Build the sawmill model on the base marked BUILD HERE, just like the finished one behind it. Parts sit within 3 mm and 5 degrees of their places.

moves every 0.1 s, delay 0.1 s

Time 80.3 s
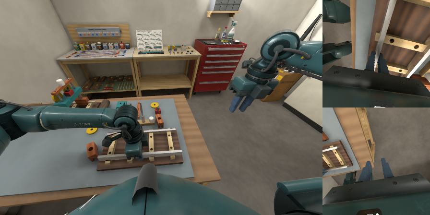C542 R570571325499600500600501508030e625531274 L478613300508599492493508599009e400552294

L500501504
L500503502504500501500
L500505501507500501500e503496502
L500507500507500501500e501498501
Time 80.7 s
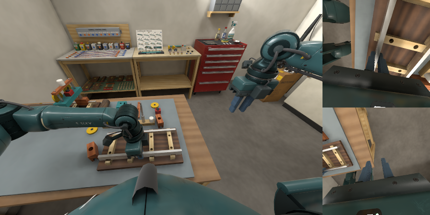C542 R570570325499600501600501508030e625531274 L478613301507600495493505600009e400551294

L500509499504501501500
L499509499502501501500
L497510499
L496510499
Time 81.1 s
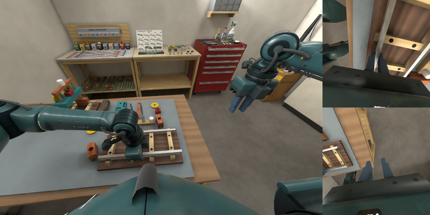C542 R570571325499600501600501508030e625531274 L478613301507600502493499600009e399551294

L495510499
L496511500
L498512500
L499512500
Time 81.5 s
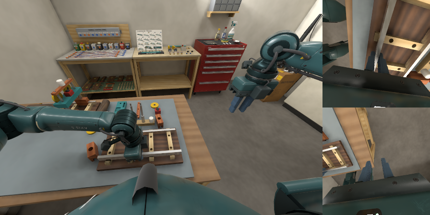C542 R570571325499600501600501508030e625531274 L478614301507600501493499600010e399551294

L499513500
hold
hold
hold
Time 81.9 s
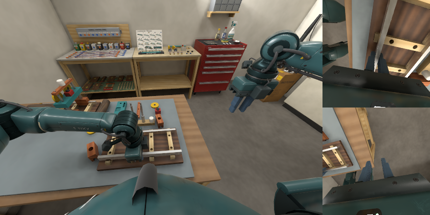C542 R570571325499600501600501508030e625531274 L478615301507600501493499600009e400551294

L499503500
L498497500
L497495501503500500500
L498494502506500498500
L498495501505500498500
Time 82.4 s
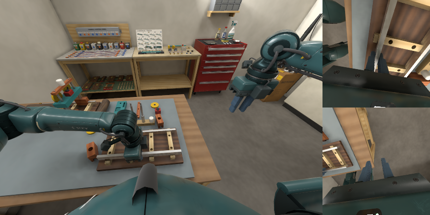C542 R570570325499600500600501508030e625531274 L477613301508600505493495600009e398550293

L498496501503500499500
L499499501
L500503500
L501503498
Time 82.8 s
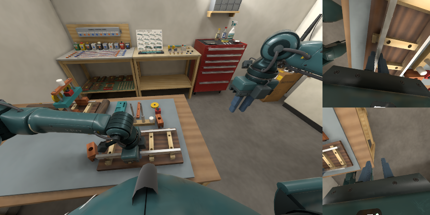C542 R570571325499600500600501508030e625531274 L476613301508599508493493599009e397550292

L501501496
L500500496
L500500496
L500502499497500499500
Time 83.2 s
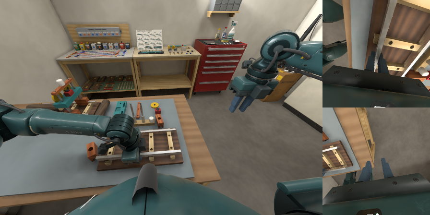C542 R570571325499600500600501508030e625531274 L477614300508599508493493599009e397551292

L500504502494500499500
L500504503494499499500
L501504502496500499500
L501504502
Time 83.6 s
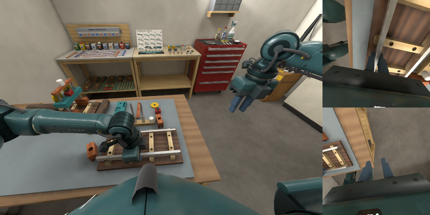C542 R570571325499600500600501508030e625531274 L477615300509600500492500600010e397552292

L503504502
L504504501
L503503501
L501501500
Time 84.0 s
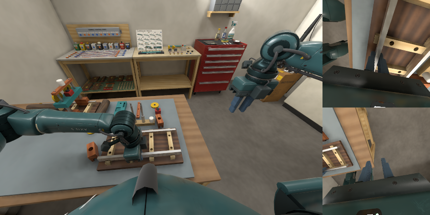C542 R570571325499600500600501508030e625531274 L478616300509600499492501600009e399552293

L499501500
L498502501
L499503501
hold
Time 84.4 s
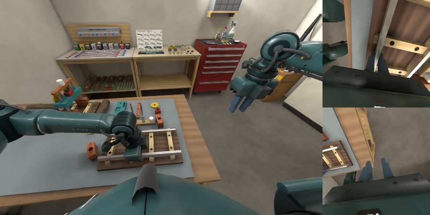C542 R570571325499600501600501508030e625531274 L477616301509600500492501600009e398553293

hold
L499500501
L499497501
L500494500497500498500
L502492498494499497500
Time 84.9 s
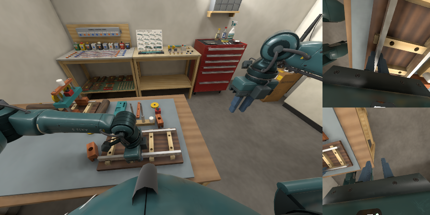C542 R570571325499600500600501508030e625531274 L477616300510600499493502600009e398552292

L502492498494499498500
L501493499495500498500
L501497499
L500502500
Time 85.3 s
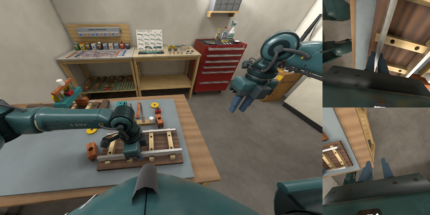C542 R570571325499600500600501508030e625531274 L478613300513599491492510599009e397552292

L500503502
L500501504
L500500504
L500500504
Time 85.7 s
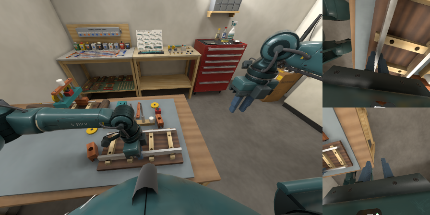C542 R570571325499600500600501508030e625531274 L478614301513599491491511599009e397552292

L500502502504501501500
L500503500507502501500
L500504498507502500500
L500505498505502499500
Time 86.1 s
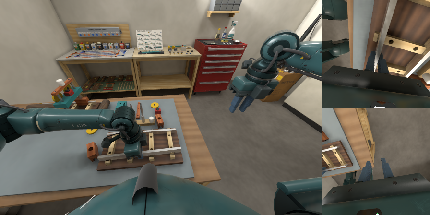C542 R570571325499600500600501508030e625531274 L478614301511599497491504599009e397552292

L499505498
L497504499
L495504499
L495505499
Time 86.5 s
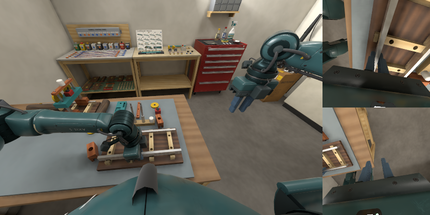C542 R570571325499600500600501508030e624531274 L477615301512599500491501600009e396552292

hold
L499503500
L500503500e502499502
L500504500e502497502
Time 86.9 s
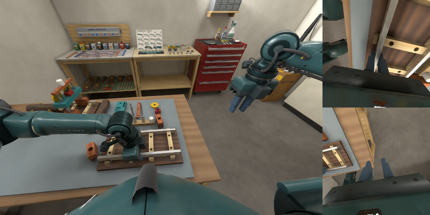C542 R570571325499600500600501508030e625531274 L477616301512599500492501600009e396553292

hold
hold
hold
L499501500
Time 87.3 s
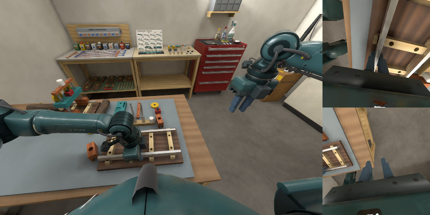C542 R570571325499600500600501508030e625531274 L477616301512599500492501600009e396552292

L499498500
L500496499499500499500
L500495499500500498500
L500498500
L500502500
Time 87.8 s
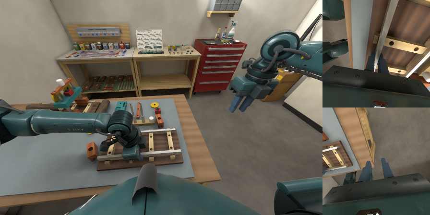C542 R570571325499600500600501508030e625531274 L477615301514599500492501600009e395552291

L500503500
L500503500
L500504500
L500504500
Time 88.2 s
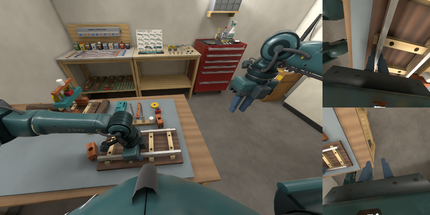C542 R570571325499600501600501508030e625531274 L477616301513599500492501600009e396552292

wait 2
L500501500
L499498500
L499496500499500498500
L499496500
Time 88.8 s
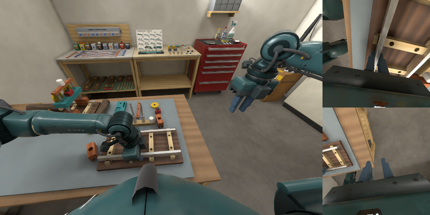C542 R570571325499600500600501508030e625531274 L477616300514599499492502600009e395552291

L499499499500500499500
L499501499
L499503500
L499504500
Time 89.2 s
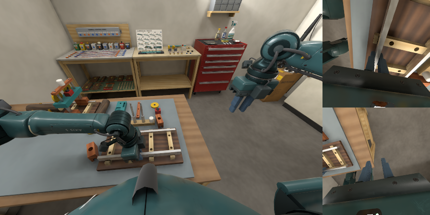C542 R570571325499600500600501508030e625531274 L477615300515599499493502600009e395552290

L499505500
L499507500
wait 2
L499502500
L499498500
